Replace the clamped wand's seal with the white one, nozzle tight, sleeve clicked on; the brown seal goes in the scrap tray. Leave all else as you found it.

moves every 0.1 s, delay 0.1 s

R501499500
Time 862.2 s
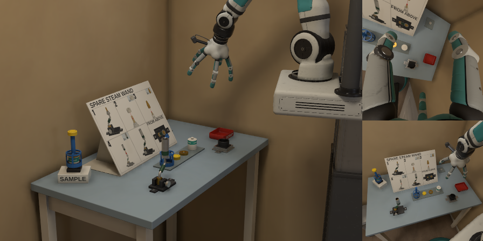C518 R529617783478590537590504544158t500410647i585472647m553573647r447573647l415472647e596490709

B504499500
B514495500
B526491500
B532489500
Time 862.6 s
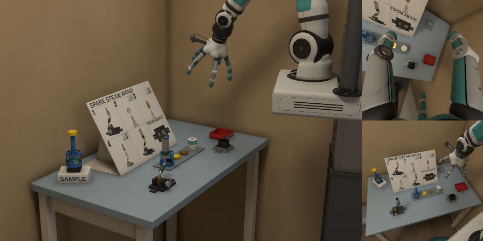C518 R527617784477590538590504544158t500410647i585472647m553573647r447573647l415472647e594490711

B530490500
B521493500
hold
hold
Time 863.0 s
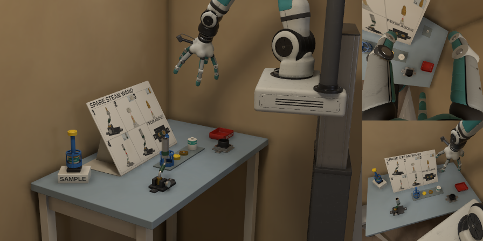C518 R516618792478590537590504544158t500410647i585472647m553573647r447573647l415472647e584490718

hold
hold
hold
hold
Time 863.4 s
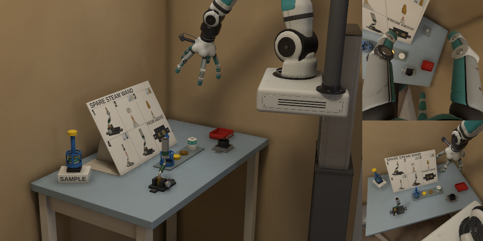C518 R517617791478590538590504544158t500410647i585472647m553573647r447573647l415472647e584490717

hold
hold
hold
R498497485499499501500t500503500i497501500m498498500r502498500l503501500
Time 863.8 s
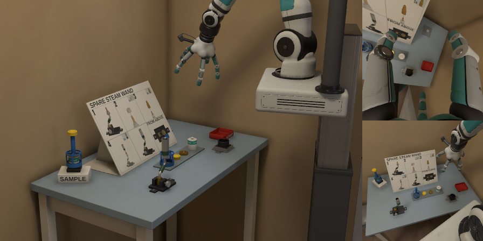C518 R517617791478590537590504544158t500410647i585472647m553573647r447573647l415472647e584490718

R494495469498498503500t500506500i494502500m496495500r504495500l506502500
R491493458497497504500t500509500i491503500m495493500r505493500l508503500
R490493453496496504500t500510500i491503500m494492500r506492500l509503500
R490494451495496503500t500509500i490503500m494491500r506491500l510503500
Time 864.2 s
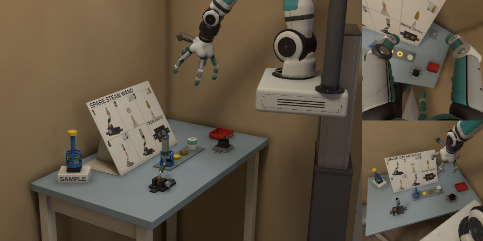C518 R513615777473590534588509547148t500418647i578475647m548567647r452567647l422475647e588489712

R489494451495496503500t500507500i490503500m494491500r506491500l510503500
R489493451495496503500t500505500i490503500m494491500r506491500l510503500
R489493450495496503500t500505500i490504500m494491500r506491500l510503500
R489494450494496503500t500506500i490504500m494491500r506491500l510503500
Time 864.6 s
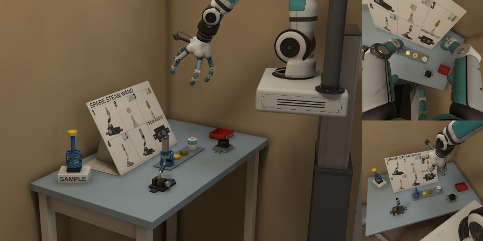C518 R508612756467591527585516551125t500427647i566478647m541556647r459556647l434478647e595488706

R489494451493496503500t500507500i490504500m493491500r507491500l510504500
R489493451493496503500t500508500i489503500m493491500r507491500l510504500
R489493451494495502500t500509500i489503500m493491500r507491500l511504500
R489493451494495502500t500509500i489503500m493491500r507491500l511503500
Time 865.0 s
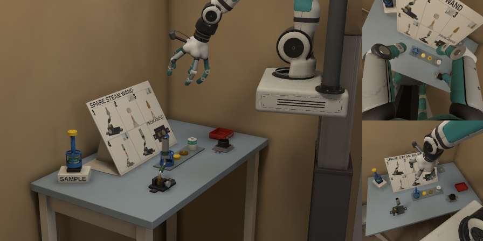C518 R503610735462591517581523554102t500436647i554483647m533546647r467546647l445482647e602488703

R489494451493496502500t500509500i489504500m493490500r507491500l511503500
R488493451493496501500t500508500i489504500m493490500r507490500l511503500
R488493451493495501500t500509500i488504500m493490500r507490500l512504500
R489493453493495500500t500510500i489503500m496494500r506491500l512504500
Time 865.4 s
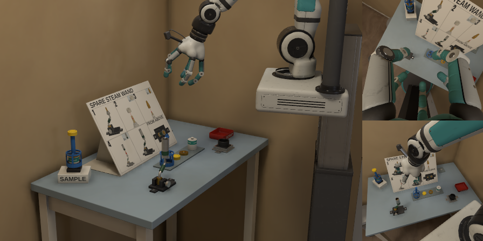C518 R498607713460591508577529557077t500446647i542487647m525535647r475535647l458486647e604488704

R490494456493496500500t500511500i494502500m496495500r503495500l506502500
R491495463494496500500t500512499i496501499m497496499r502497499l505502499
R493496472495497500500t500512500
R496497485t500504499i493502498m496494498r505494498l508503498
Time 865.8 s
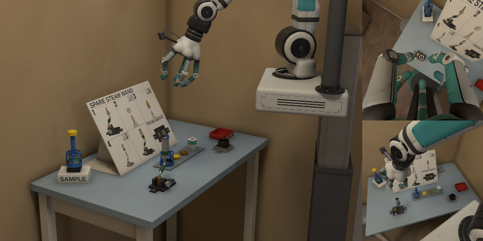C518 R493605695459591498574534559058t500460647i533489647m521528647r479528647l467489647e601488705

R499498495498499500500t500510496i482506493m489485493r511485493l518506493
Rt500502500i500500501m500501501r500500501l499500501
Rt500506499i497501499m498497499r502497499l503501499
Rt500498502i510497503m506508503r494508503l490497503
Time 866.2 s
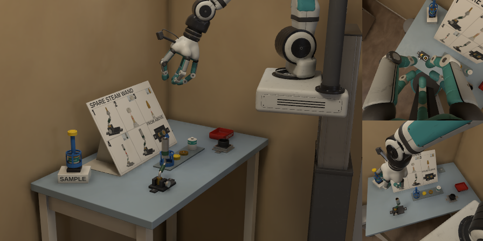C518 R493604693460591495573535559040t500468645i525492644m515521644r485521644l475492644e600488705

Rr496505502
R501499502i506498502
R501499503l497499501
Rm501501501
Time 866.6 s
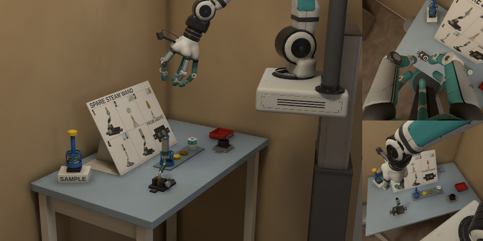C518 R493604693460591495573535559051t500466646i532490646m519527646r480527647l469490646e600488705

hold
hold
R501501501
R501506501e500506500
R501512501e501514500
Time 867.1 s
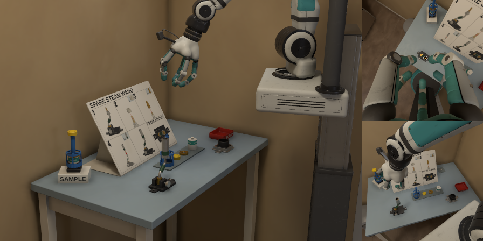C518 R493605693460591495573535559052t500466646i532489647m520528647r480527647l468490646e600488705

R501519501e501520500
R501523501e498521500
R501525501e496521500
R500522501e498520500
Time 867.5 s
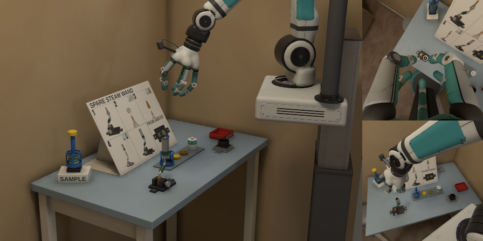C518 R493613693460591495573535559052t500466646i532489647m520528647r480527647l468490646e600495705

R500520501e500521500
R501520501e500521500
R501519501e501521500
R501520501e500521500
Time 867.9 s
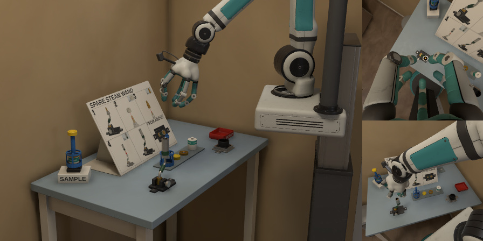C518 R493623693460591495573535559052t500466646i532489647m520528647r480527647l468490646e599504705

R501520501e501521500
R501520502e501521500
R500519502e501521500
R500520501e500521500
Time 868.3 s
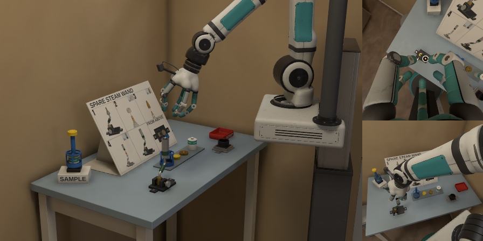C518 R493632693460591495573535559052t500466646i532489647m520528647r480527647l468490646e599513705

R501518501e502521500
R501513501e505520501
Re504512500
R501501501
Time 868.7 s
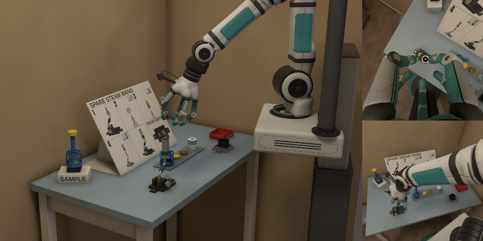C518 R493639693459591495573535559052t500466646i532489647m520528647r480527647l468490646e600522705

hold
hold
hold
R497508501500503494500t500501500i499500500m499499500r501499500l501500500
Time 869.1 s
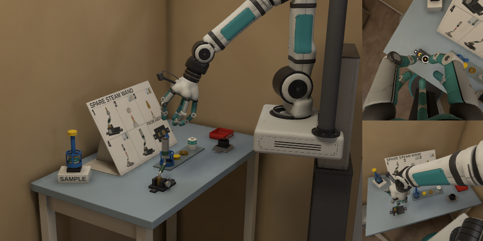C518 R493639693459591495573535559052t500466646i532489647m520528647r480527647l468490646e601523705

R493516502501506487500t500504500i496501500m497497500r502497500l504501500
R489520503501508484500t500507498i490503497m494492497r506492497l509503497
R489518503500508483500t500501500i499501500m499499500r501499500l501500500
R490518503500508483500t500502500i497501499m498497499r502497499l503501499
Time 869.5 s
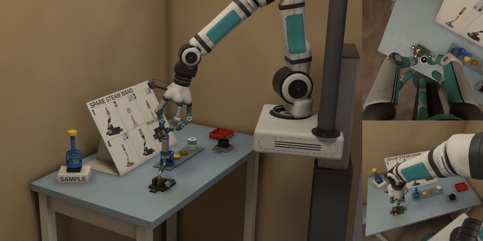C518 R490646694477597499583521552041t500471646i527491646m517523646r483523646l473491645e588523704

R491519502500507484500t500508497i488504495m493490495r508490495l511504495
R493525502500506487500t500500501i501500501m501501501r499501501l499500501
R496529502500504492500t500498501l497499502
R499526501
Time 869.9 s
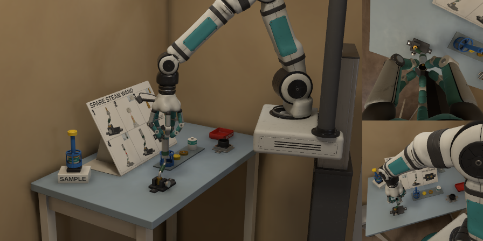C518 R487654694497600500590503544030t500475644i521493644m513518644r487518644l478493643e568528702

R501518500
R502509500500500500500
hold
R501499501
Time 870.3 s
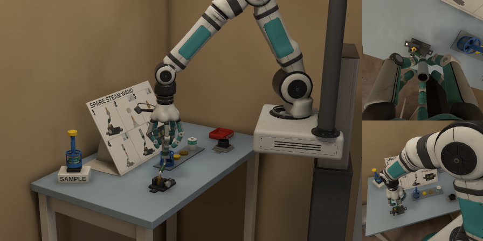C518 R487663694500600500590500543043t500470647i528491647m517524647r482524647l472491647e561531701

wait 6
Rt500503500i496501500m498497500r503497500l503501500
Rt500505500i495501500m497496500r504496500l505501500
Ri495502500m497495500r504495500
Rt500505500i495502500m497495500r503495500l505501500
Rt500505500i495502500m497495500r503495500l505502500
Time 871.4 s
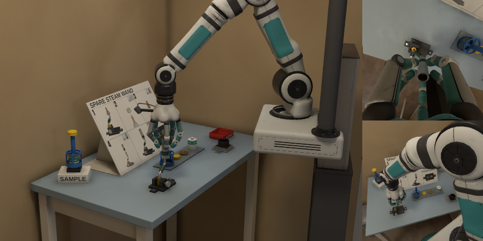C518 R486663694500600500590500543035t500474647i524492647m515521647r485521647l475492647e561531701

Rt500505500i494502500m496495500r503495500l505502500
Rt500505500i494502500m496495500r504495500l505502500
Rt500505500i494502500m496495500r504495500l505502500
Rt500501500i499500499m499499499r504495499l505502500
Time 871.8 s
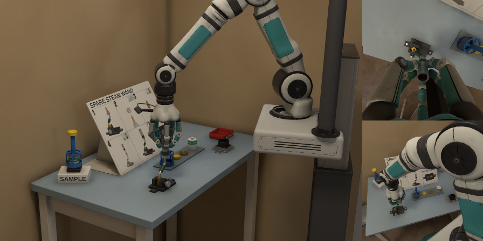C518 R486663694500600500590500543023t500480647i519494647m512516647r489515647l481494647e561531701

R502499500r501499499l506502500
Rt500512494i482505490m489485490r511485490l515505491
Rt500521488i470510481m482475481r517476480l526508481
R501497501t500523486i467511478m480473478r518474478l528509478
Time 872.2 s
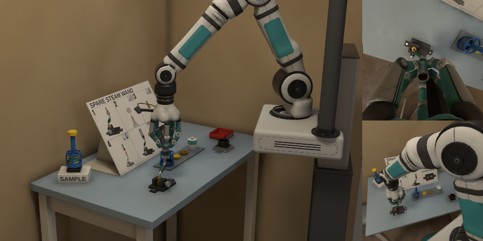C518 R487663694500600500590500543021t500481647i519494647m511515647r490514647l484495648e561531701

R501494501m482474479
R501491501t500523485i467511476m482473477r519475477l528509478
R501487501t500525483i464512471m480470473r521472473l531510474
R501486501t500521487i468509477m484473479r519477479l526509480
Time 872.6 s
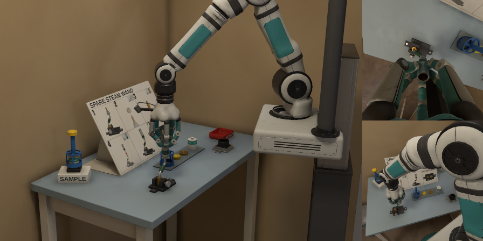C518 R487661694500600500590500543018t500482646i518495647m509515647r490512647l485495646e562530701

R501481500i466509475m489471480r518479481l523509483
R503473501i463506474m494470481r519482482l521511484
R506465504i461506472m502472485r518484484l518511486
R516468512i458503471m504472486r518487485l515513487
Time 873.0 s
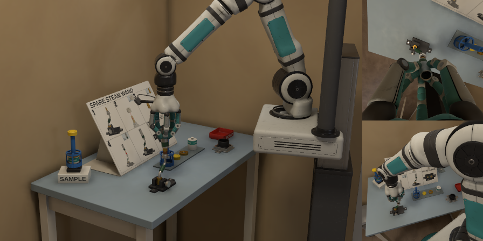C518 R487653694500600500590500543011t500484645i524499649m498514643r491506644l491493643e567528702

R530482523500502500500t500520487i458502471m505471486r518488486l514514488
R539497531500504500500i458501471m506470485l513514488
R540507532500505500500i458501472m508470486r517483483l512516489
R535519528500504500500t500523484i455503467m505467482r519480479l515517486
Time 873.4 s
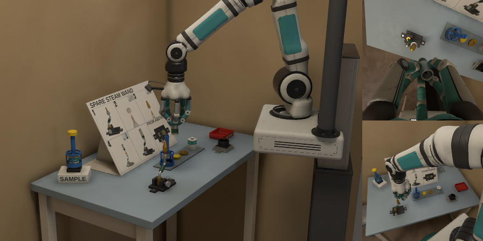C518 R498645703499600500592501540010t500484645i524498649m499514644r492506644l492494643e582524704

R528533522t500526481i452506462m503464477r518479477l518517483
R520543515t500529478i449510457m499464476r520475471l527511474
R513549510t500527480l526511475
R508550506501498500500t500525482i448509456m499462474r519475472l522516477
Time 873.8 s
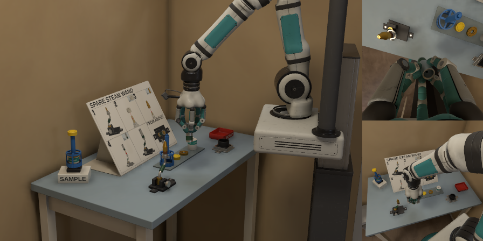C518 R510658712499600499593501537008t500485644i526494650m503514645r495506643l494495641e582524706

R505551504t500524483m499462474l520518478
R503547502500498500500i447510456m499464476l524513477
R502541501500498500500
R501532501
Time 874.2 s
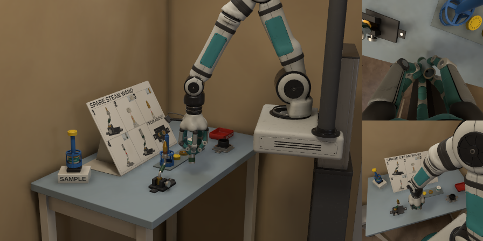C518 R512680714500600500592500539007t500486644i527493650m504513645r496505642l495495641e564530708

R501522501t500523484i447511455m498465477
R501511501
R501504501t500521486i448510458m499468480r516479477l521512480
Rt500518489i457512471m486475479r513483483l516511486
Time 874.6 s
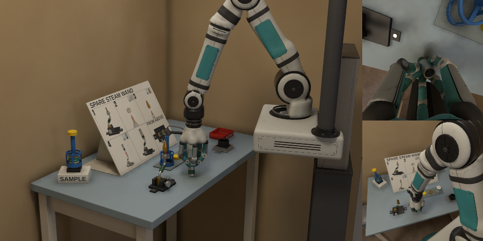C518 R512690714500600500592500540006t500486644i527493650m504513645r496505642l496494641e554535709

Rt500521486i454513466m485472475r515481479l519512482
Rt500523484i451514462m483470471r517478476l522513479
R501501500t500512493i471507485m492483488r510487489l512506490
R500501500t500499501i500498500m503500501r501499500l500499500
